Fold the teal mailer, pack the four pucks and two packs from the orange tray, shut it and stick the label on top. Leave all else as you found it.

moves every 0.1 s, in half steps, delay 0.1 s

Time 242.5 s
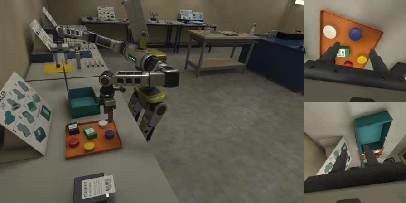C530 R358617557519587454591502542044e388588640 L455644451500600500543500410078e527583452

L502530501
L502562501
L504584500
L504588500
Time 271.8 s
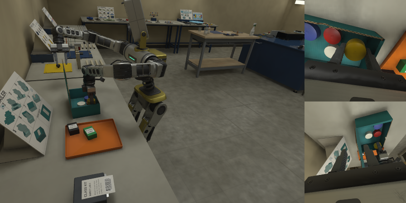C530 R358617557519587454591502542044e388587640 L416665512500600500543500410050e469588469

L500546500
L500532500
L500516500
L500506500500500500510
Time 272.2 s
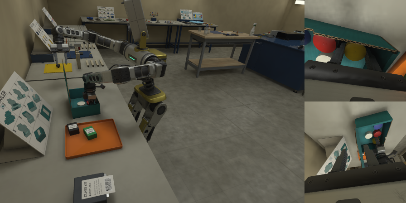C530 R358617557519587454591502542044e388587640 L416674512500600500543500410050e468592470

L500498500
hold
hold
hold
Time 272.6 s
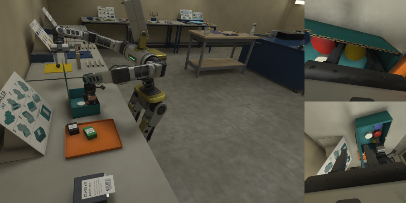C530 R358617557519587454591502542044e388587640 L416674512500600500543500410060e468592470

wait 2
L500464500
L498426499
L501398494
L505394485500496500513
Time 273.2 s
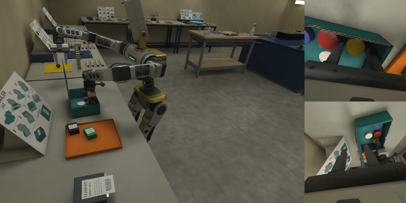C530 R358617557519587454591502542044e388587640 L416664512500600500543500410060e470585469

L508424466500476500500
L512464450501456498500e536472482
L516494434501440498500e539488477
L517506423498432499500e543500473
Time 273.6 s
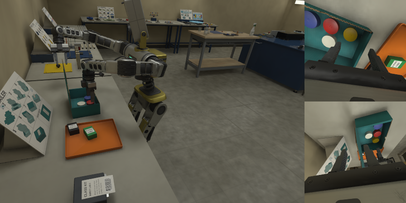C530 R358618557519587454591502542044e388588640 L418650503500600500563500422073e479579464

L520512416500428500500e546504472
L519512413500428500500
L521512414500430500500
L520512416500430500500
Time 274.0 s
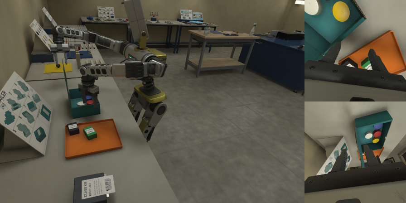C530 R358617557519587454591502542044e388587640 L422652485500600500594500466073e489580459

L519512413500430500500
L519512413501430498500
L520512416499430497500e530502490
L519512418498432499500
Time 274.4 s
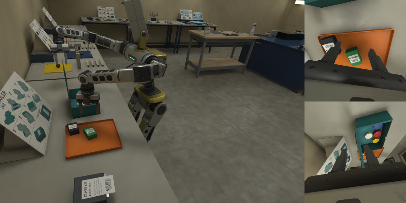C530 R358617557519587454591502542044e388588640 L426655466500600501598500519073e496582455

L517508426499440502500
L515508440500450500500
L508506466500472500500
hold
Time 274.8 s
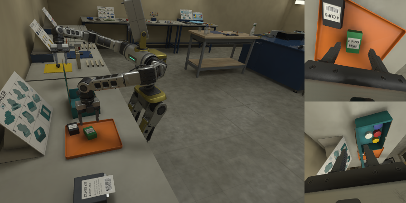C530 R359617557519587454591502542044e388588640 L430657452500600501582500557073e500584454

hold
L499498502498500499500
hold
L500500500500500500500
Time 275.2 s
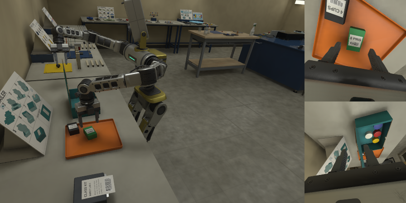C530 R358617557519587454591502542044e388588640 L430657451500600500581500558073e500584454

L500506500
L498528499
L497552501500498500500
L498562499
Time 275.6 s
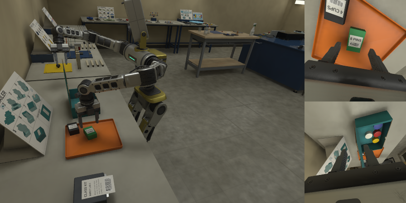C530 R359617557519587454591502542044e388588640 L430661451500600500581500558073e499586454

L500562500
L500550500
L500536500
L500520500
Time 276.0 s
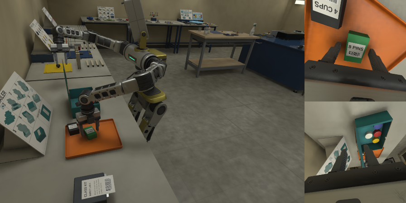C530 R358617557519587454591502542044e388588640 L430673451500600500581500559073e496591454

L500506500500500500474
hold
L500498500
L500498500
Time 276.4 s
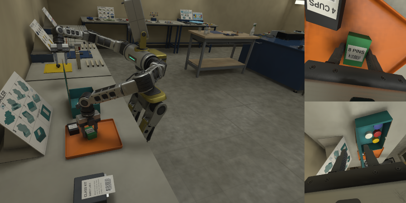C530 R358617557519587454591502542044e388588640 L430674451500600500581500559048e496592454

hold
hold
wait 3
L500462500500500500497e506476501
L497424505
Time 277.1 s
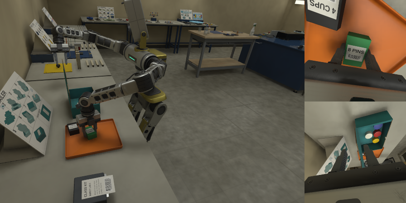C530 R358617557519587454591502542044e388587640 L430671451500600500581500559048e497590454

L490408529499508502500
L482416554498520499497
L473438576496540500500
L465462592495560502500
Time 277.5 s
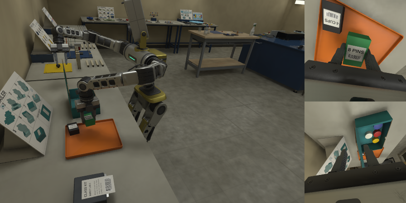C530 R358617557519587454591502542044e388587640 L426654462499600498589501545047e496582455

L461476608495570502500e449476526
L456478619496570500500
L456480623493570501500
L455482625495570502500
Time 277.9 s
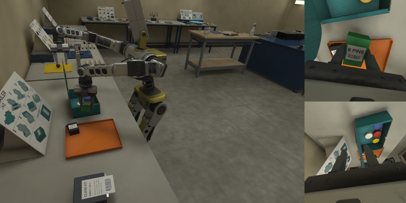C530 R358617557519587454591502542044e388587640 L416649487497600494600503493047e483577462

L455486625495570502500
L455492625495570502500e426492561
L455496625495570502500e427494568
L456498623495568502500e432500573
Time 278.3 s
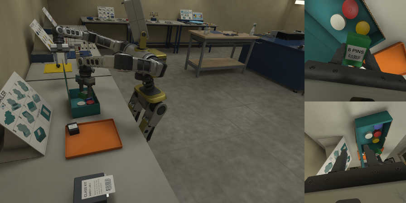C530 R358617557519587454591502542044e388588640 L406647514492599493582502443047e467576476

L459500616495562502500
L462502602496556503500
L469502583496548503500
L477504562497536501500
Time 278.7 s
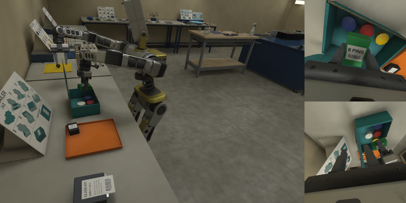C530 R358617557519587454591502542044e388588640 L398647537488599493551500414047e455578491

L486502536499520502500
hold
hold
hold
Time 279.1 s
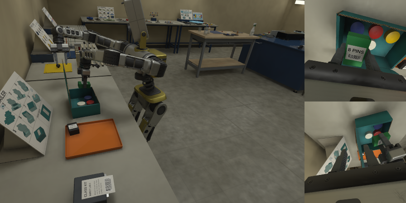C530 R358617557519587454591502542044e388588640 L397647541487599494543500410047e453579494

L477520488
L454542476
L444562474
L449570476
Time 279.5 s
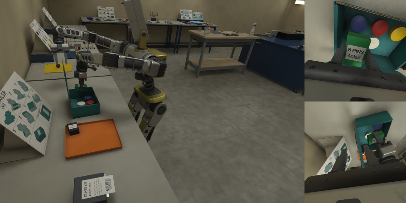C530 R358617557519587454591502542044e388588640 L389655537487599494543500410047e450586496

L470576485500500500500
L488572494
L498558499
L500542500499500502490
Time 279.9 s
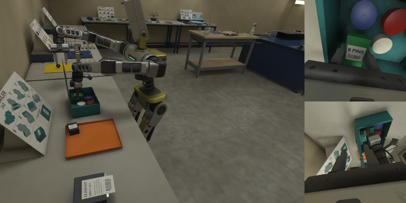C530 R358617557519587454591502542044e388588640 L385670535488599494543500410047e448595499

L498524499500500500490
L496510500500500500490
L496506498
L496508498
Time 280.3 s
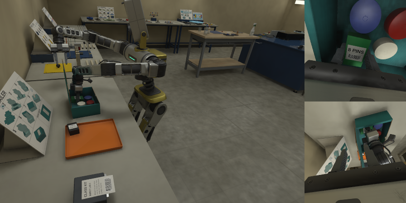C530 R359617557519587454591502542044e388588640 L384673535488599494543500410046e448597500

hold
L496508498499500502511
hold
L498506499
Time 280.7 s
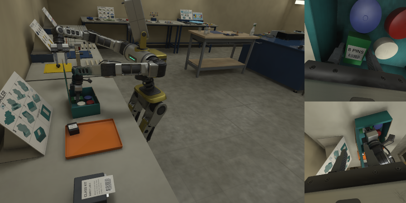C530 R358618557519587454591502542044e388588640 L384674535488599494543500410057e447598500

L500498500
hold
hold
hold
hold
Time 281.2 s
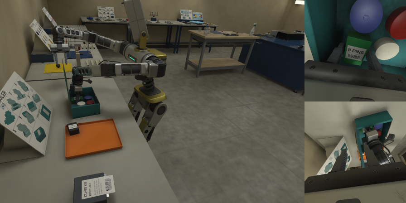C530 R358617557519587454591502542044e388588640 L384674535488599494543500410057e447598500

hold
L500466500
L500430500
L502402496
L512394490500500500539
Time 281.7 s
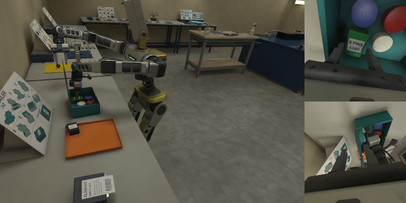C530 R358617557519587454591502542044e388588640 L384661535487599494543500410057e449591498

L536416460500504504500e538434443
L560448430500510509500
L575476410499512511500
L577492405497512510500
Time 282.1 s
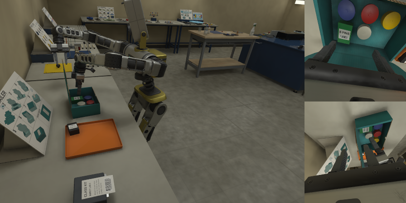C530 R359617557519587454591502542044e388588640 L395648522481598494538502407096e461579481

L575498401497512510500
L570500397499512511500
L561502392499510511500
L552502389497504510500e604506441
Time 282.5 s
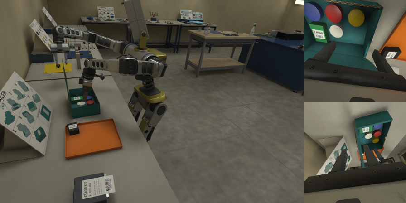C530 R359617557519587454591502542044e388588640 L410647499472596495529503404096e483579462

L540502386497496505500
L528504382498488504500
L513508377498480504500
L498510380498478504500
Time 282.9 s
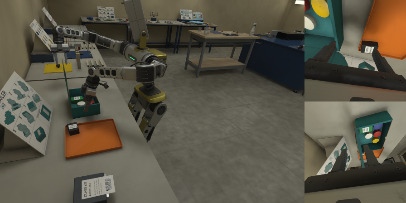C530 R359617557519587454591502542044e388588640 L417648474468594491537504407096e501582454

L476514401502478492500
L457520425505480480500
L445520463505484476500
L447518493505488480500
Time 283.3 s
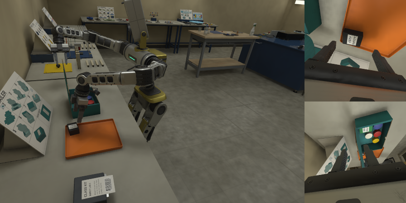C530 R358618557519587454591502542044e388587640 L409652457480598490550502413096e491585456

L469508504503492490500
L489502504
hold
hold
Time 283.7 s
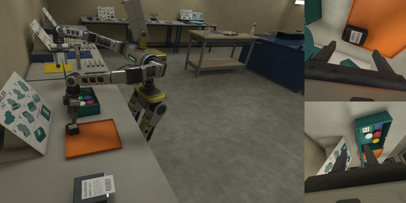C530 R359617557519587454591502542044e388587640 L405653458485598491553500415096e484586459

hold
hold
L497528496486502520500e523498489
L496554496474502538500
L498562499477504542500
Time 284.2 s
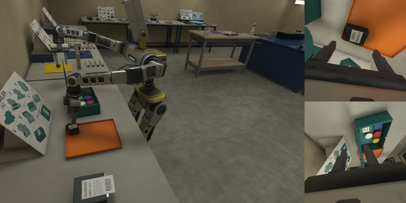C530 R358618557519587454591502542044e388588640 L405657457476596484552499415096e488587457

L496556503483504534500
L498548504491502518500
L499538502
L500520500
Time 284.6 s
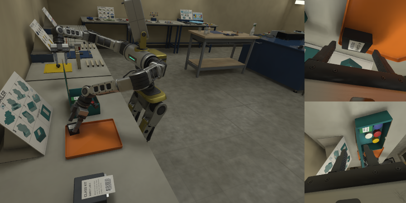C530 R358617557519587454591502542044e388588640 L404669457457587475551500414096e491592455

L500508500500500500476
L500498500
hold
hold
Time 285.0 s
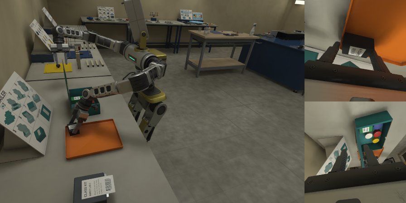C530 R358617557519587454591502542044e388588640 L404670457457587475551500414072e491592455

hold
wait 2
L500500500500500500497
hold
L500500500500500500497
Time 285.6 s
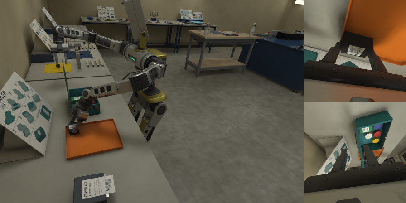C530 R358617557519587454591502542044e388588640 L404670457457587475551500414070e491592455

hold
L500500500500500500497
hold
L500500500500500500497
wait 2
L500468500
L502434501
L511408510
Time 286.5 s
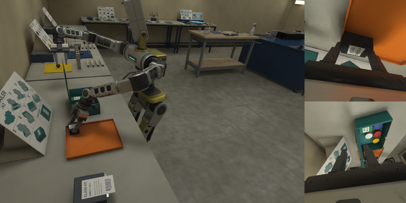C530 R358617557519587454591502542044e388588640 L404665457457587475551500414069e493589455

L522404522501500498500
L534422553502502496500e523452503
L540450585503504495500
L532472606503504490500
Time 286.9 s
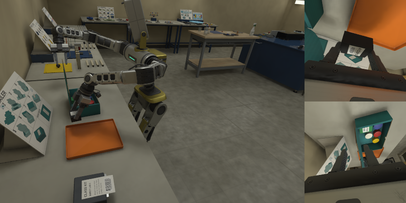C530 R359617557519587454591502542044e388587640 L410648466458587476550500413069e498580455

L516482614505506489500
L503490618506506488500
L498494615506506488500
L493498606505506489500e435480539
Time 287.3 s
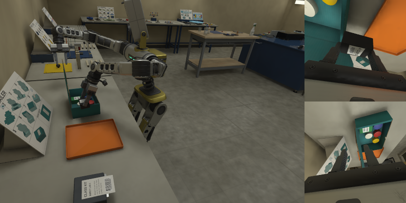C530 R358617557519587454591502542044e388587640 L413644490464591481546499411069e487575461

L491500592505504494500
L492498574503504495500
L496500556503504495500
L497500532
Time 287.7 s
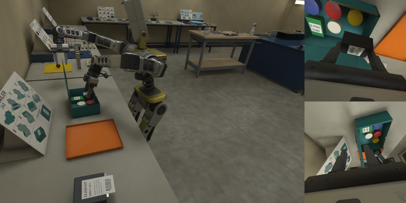C530 R358617557519587454591502542044e388588640 L411643509469594484543499410069e476573468

hold
hold
hold
L477514488
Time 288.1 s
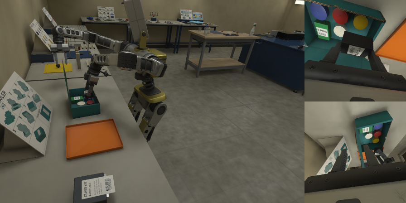C530 R358617557519587454591502542044e388588640 L411644512469594485543500410069e475573469

L451526477
L435536469
L431542467
L440552472
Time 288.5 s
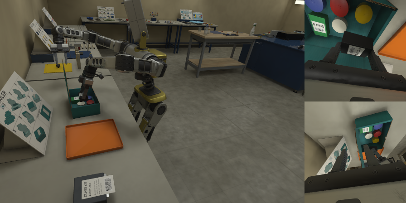C530 R358617557519587454591502542044e388588640 L400650506470594485543500410069e470579471

L454562479
L475566487
L491564495e485530508
L498550499
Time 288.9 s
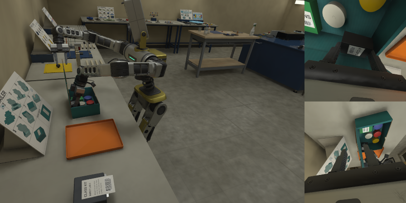C530 R358617557519587454591502542044e388588640 L392663502470594485543500410069e465588473

L500536500502500501490
L504520502502500501490
L505510503500500500490
L505504503
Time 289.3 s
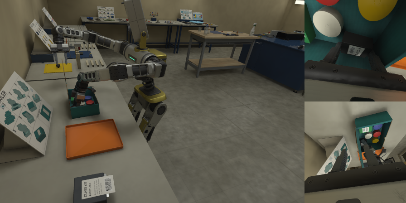C530 R358617557519587454591502542044e388588640 L392670503469594486543500410067e464590473

L505506503
L505506503
L505506503501500498513
L504504502
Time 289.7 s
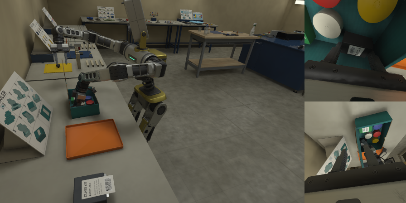C530 R358617557519587454591502542044e388588640 L393670503468594485543500410068e465590473

hold
hold
hold
R504496497501500498500 L500464500
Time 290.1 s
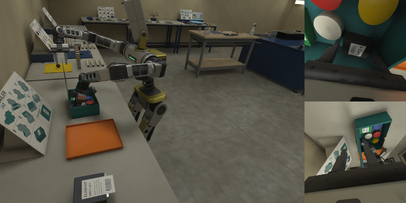C530 R358617557519587454591502542044e388588640 L393670503469594485543500410080e464590473

R508494497502502496500 L503426499
L506398496
L513388493503496499464
L524392488512478495500
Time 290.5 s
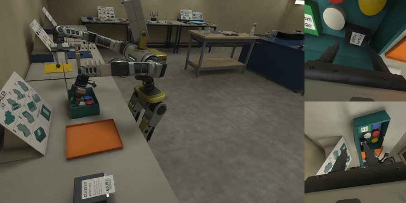C530 R360617557520587454591500542044e388587640 L394654503469594486543500410080e469580471

L535406480525460490500
L543412473533450488500e548466477
L546412467536444487500
L538420465536442487500
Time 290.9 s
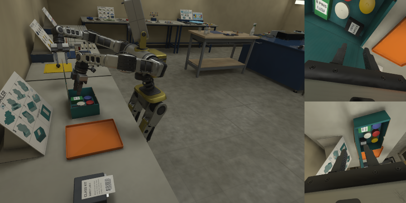C530 R359617557520587454591500542044e388587640 L402632498478598496568512428044e479573466

L530434463537440485500
L519446458537440485500
L509456455537442485500
L499468453536442487500
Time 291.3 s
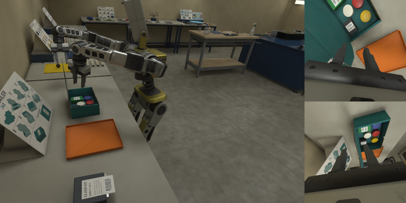C530 R359617557520587454591500541044e388587640 L408618489486598516594518470044e485572463

L490480448536442487500
L479492444536442487500
L470502444536444487500
L466510447531450487500
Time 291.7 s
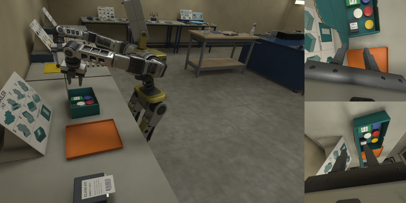C530 R360617557520587454591501541044e388587640 L405614478484592536598510517044e484577462

L467514454525458490500
L480510474513476496500
L493504492504492500500
hold
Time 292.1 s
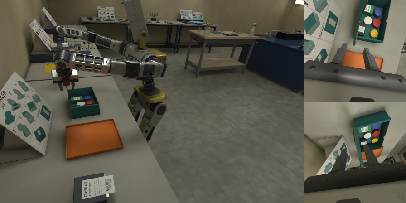C530 R359617557520587455591500541044e388587640 L399617470480587546591500541044e480580463

hold
R507530486 L494530517e502506496
R514560471 L485560535e502514496
R514566469 L483566538
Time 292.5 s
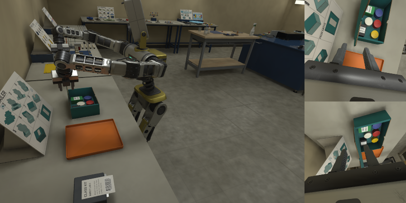C530 R361621555520587455591500541044e387589639 L399621473479587546591500542044e480582463

R510552476500498500460 L487550529500500500460
R506528488500498500460 L494528517500498500460
R503508495500500500468 L499510506500500500460
hold
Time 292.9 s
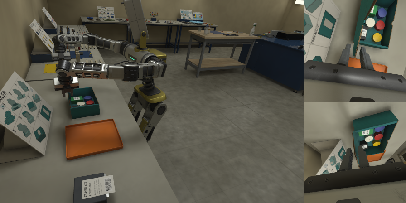C530 R362630550521587455591500542002e386592637 L396630478479587545591500542002e479584463

R502500501500502500500 L500500500500498500500
R505500503498514499500 L504500502500486500500
R510500503498528499500 L509500505500472500500
R516500504499540502500 L513500509500458500500
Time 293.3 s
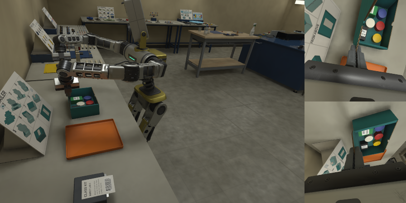C530 R363630551518587453594500535002e387592641 L397630478476587544588500548002e483583460

R519500503500552500500 L516500513500448500500
R521500502500558500500e514488534 L516500517500442500500
R523500498500562500500e512482524 L515500519501438498500
R524500497500564500500e508478511 L513500522501436498500
